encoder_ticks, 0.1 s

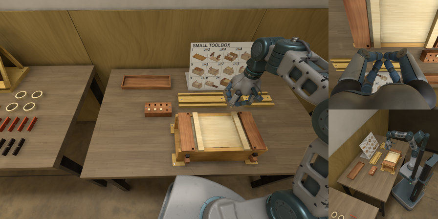R joints 59 -86 22 83 -1 75 -40, 519 50 1026, 0 1 -100, 37 93 1, 12, tips 0 -15 156, 15 0 156, 0 16 156, -16 0 156. Torso joints 582. Base. Head 22 54. Camera 8 191 1545, 54 22 -81, 37 -93 0
2717,1074,2296,2987,2032,2904,1594,12,0,-15,156,15,0,156,0,16,156,-16,0,156,582,0,0,2048,2298,2663

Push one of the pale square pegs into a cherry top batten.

2749,1102,2289,2998,2046,2906,1520,0,0,-7,153,4,0,150,0,4,150,-4,0,150,582,0,0,2048,2298,2663
